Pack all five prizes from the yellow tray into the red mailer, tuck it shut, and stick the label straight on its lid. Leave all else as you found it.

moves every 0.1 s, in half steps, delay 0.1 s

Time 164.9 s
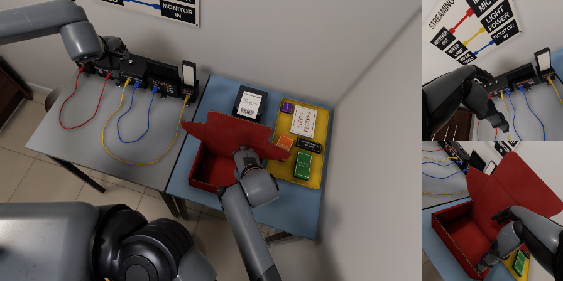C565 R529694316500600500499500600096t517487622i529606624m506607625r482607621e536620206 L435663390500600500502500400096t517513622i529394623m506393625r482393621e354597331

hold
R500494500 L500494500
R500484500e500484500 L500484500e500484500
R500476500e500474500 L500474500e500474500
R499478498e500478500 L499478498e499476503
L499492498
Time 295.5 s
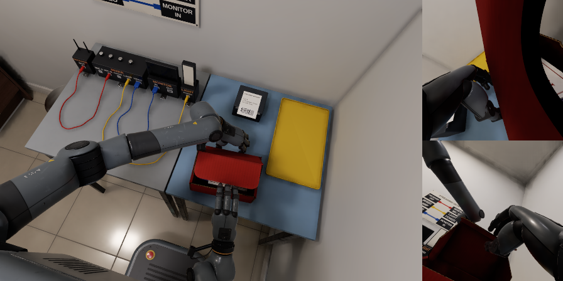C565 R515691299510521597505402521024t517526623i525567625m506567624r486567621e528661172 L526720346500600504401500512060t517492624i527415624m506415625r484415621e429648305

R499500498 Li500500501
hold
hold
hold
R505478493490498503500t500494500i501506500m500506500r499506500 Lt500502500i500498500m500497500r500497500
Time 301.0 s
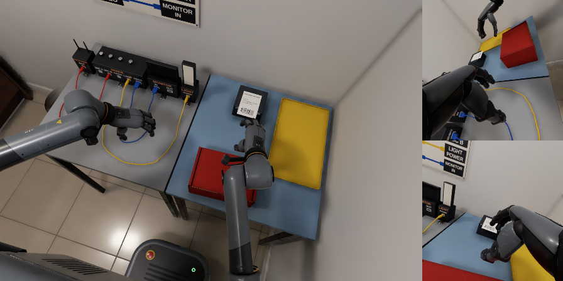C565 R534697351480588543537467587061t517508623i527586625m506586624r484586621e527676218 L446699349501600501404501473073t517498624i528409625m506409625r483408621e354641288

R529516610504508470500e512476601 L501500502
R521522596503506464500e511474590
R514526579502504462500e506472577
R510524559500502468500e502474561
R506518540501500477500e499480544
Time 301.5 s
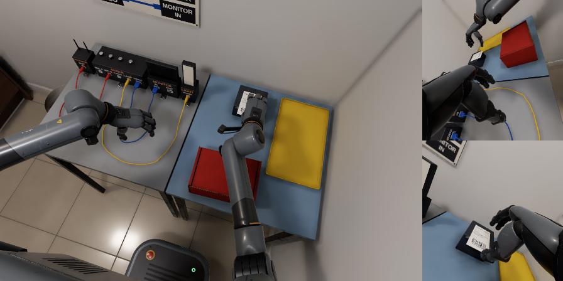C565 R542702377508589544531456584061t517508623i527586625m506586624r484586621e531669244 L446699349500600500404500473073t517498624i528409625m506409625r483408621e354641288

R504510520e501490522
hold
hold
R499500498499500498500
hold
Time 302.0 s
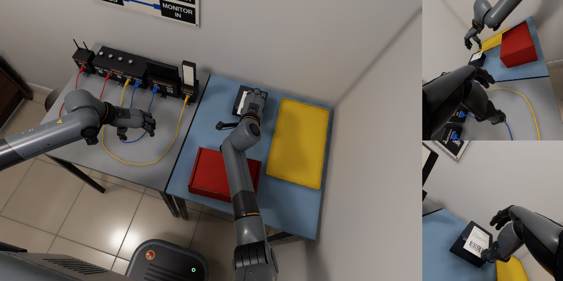C565 R543703381515588544528453584061t517508623i527586625m506586624r484586621e531666251 L446699349500600500404500473073t517498624i528409625m506409625r483408621e354641288

R500506500t500504500i500496500m500497500r500497500
R498526501t500506500i500495500m500495500r500495500
R498544501498498501500i500495500m500495500e498496508
R499552503497498502500t500505500i500495500m500495500r500495500e505490513
R502552503t500504500i500495500m500495500r500495500e505488518
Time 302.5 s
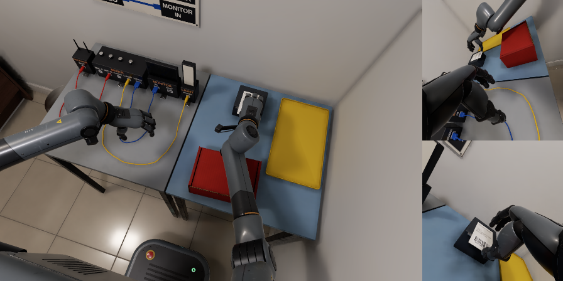C565 R542710381515589543527454585051t517513623i527581625m506581624r484581621e530666252 L446699349500600500404500473073t517498624i528409625m506409625r483408621e354641288

R502546503498500501500t500504500i500495500m500495500r500495500e503490517
R505536504498500501500t500504500i500495500m500495500r500495500e498492517
R505520513t500504500i500495500m500495500r500495500
R505510518t500504500i500495500m500495500r500495500
R506502519t500504500i500495500m500495500r500494500
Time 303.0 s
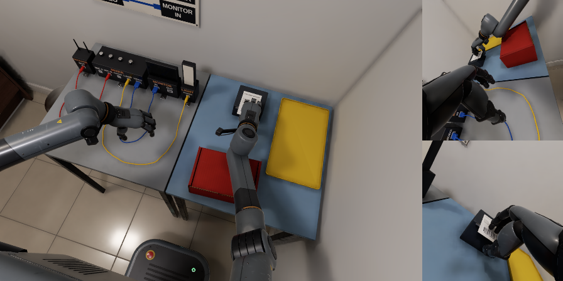C565 R543719384514590542527456585038t517519623i526573625m506573624r485573621e530663257 L446699349500600500404500473073t517498624i528409625m506409625r483408621e354641288

R504498516t500504500i500495500m500495500r501494500
R502498508t500504500i500495500m500496500r501494500
R501496502t500504500i500495500m500496500r501494500
R502494499t500504500i500495500m500496500r501494500
R499490498t500504500i500495500m500496500r501494500
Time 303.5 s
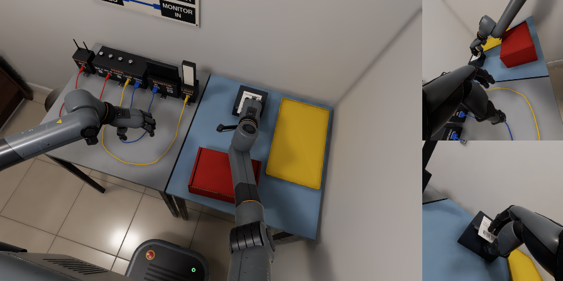C565 R544719386514590542527456585024t517524624i525565625m506566624r486564621e529661261 L446699349500600500404500473073t517498624i528409625m506409625r483408621e354641288

R499486498502500499500t500505500i500495500m500496500r501494500
R499484498t500505500i500495500m500496500r501494500
R499482498502500499500t500505500i500495500m500496500r501494499
R499484498503500501500t500505500i499495500m500496500r501494499
R500490496502500499500t500505500i499494500m500496500
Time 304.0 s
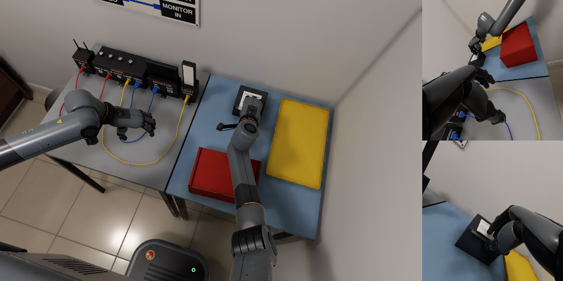C565 R544714386514589543527454585009t517532624i524557625m506559624r487554621e530662258 L446699349500600500404500473073t517498624i528409625m506409625r483408621e354641288

R500494496502500499500t500505500i499494500m500496500
R498496497t500505500m500496500
R500498496t500505500m500495500
Rt500506500m500496500
Rt500503499i500496499m500501500r500497500
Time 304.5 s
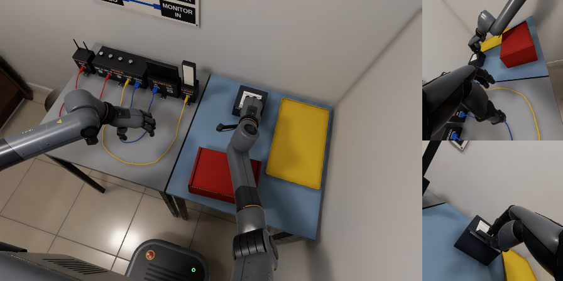C565 R544714385514589544527454584000t517537624i524553626m506553625r487552621e531663257 L446699349500600500404500473073t517498624i528409625m506409625r483408621e354641288

Rt501507497i499493497m500500499r500496500
Rt501511495i499490496m500498498
Rt501514495r500498499
Rt501513496r500498499
R500494500
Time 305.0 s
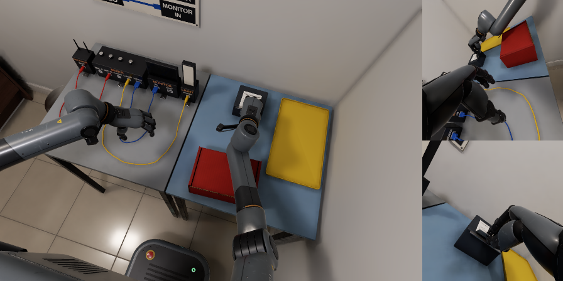C565 R544714385515589544527453584000t517539623i524552625m506553623r487550621e531663257 L446699349500600500404500473073t517498624i528409625m506409625r483408621e354641288

R500476500r500498499
R501456502
R501440502
R500428500
R496418493
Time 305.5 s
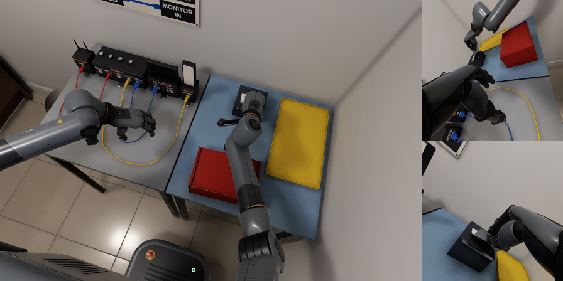C565 R544703385514588544527453584000t516540623i524552625m506554624r487548620e534663255 L446699349500600500404500473073t517498624i528409625m506409625r483408621e354641288

R494416485t502510496i499491496m500496498e536492482
R488422466500498500500e537498468
R480438443e533510452
R475466422e520522434
R469490412500498500500e510526423
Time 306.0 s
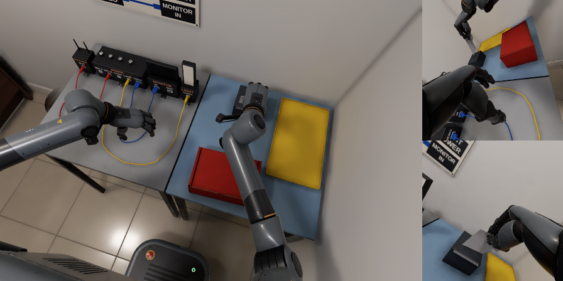C565 R540684376514588545526453584000t516540623i524551625m506554624r487548620e543663248 L446699349500600500404500473073t517498624i528409625m506409625r483408621e354641288

R466502407e505524417
R466506407e502522417
R467506408e497518417
R466506407499498498500
R465506405
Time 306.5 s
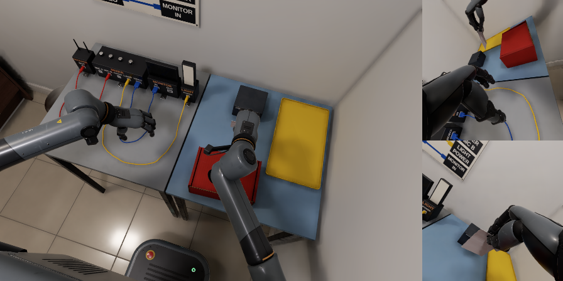C565 R531684351513588545525453585000t516540623i524551625m506554624r487548620e544669226 L446699349500600500404500473073t517498624i528409625m506409625r483408621e354641288

R467506408500498500500
R471504415e493498422
R474504425
R480506443
R485504460
